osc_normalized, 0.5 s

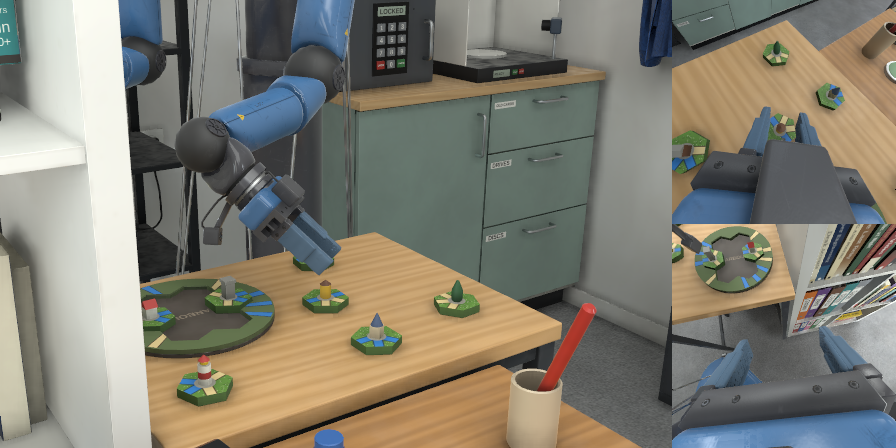R 482 -94 140, 47 42 -78, 76 -64 12, 94. L 480 345 73, -11 75 -65, 99 14 0, 38. Base. Camera 1490 763 498, -88 -35 -33, -37 93 1

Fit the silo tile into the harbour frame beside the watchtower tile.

[0.000, 0.000, 0.000, 0.000, 0.000, 0.000, -1.00, -0.001, 0.005, -0.057, -0.002, 0.001, 0.004, 0.19, 0.000, 0.000, 0.000]
